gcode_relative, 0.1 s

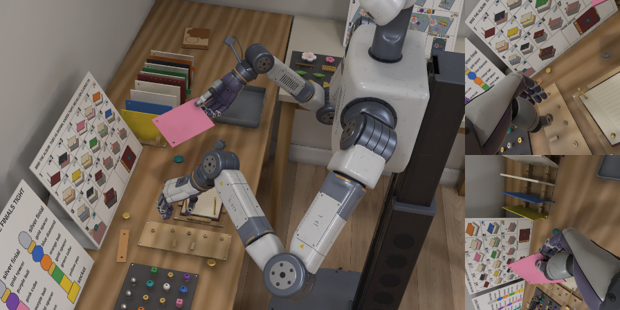R 518 -120 202, 58 80 -13, 29 -35 -89, 0, tips 16 42 123, 22 55 125, 4 54 124, -11 54 121, -28 54 109. L 498 201 96, 0 0 -100, -100 0 0, 31, tips 15 -24 125, 21 -70 126, 4 -70 126, -12 -70 122, -28 -72 110. Base. Camera 230 1342 1325, 9 -75 -66, -98 -17 6

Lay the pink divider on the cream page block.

T1 G91 G1 X-5.4 Y18.4 Z-13.1 A1.2 B3.0 C5.1 S0.0
T2 G91 G1 X0.0 Y0.0 Z0.0 A0.0 B0.0 C0.0 S30.9
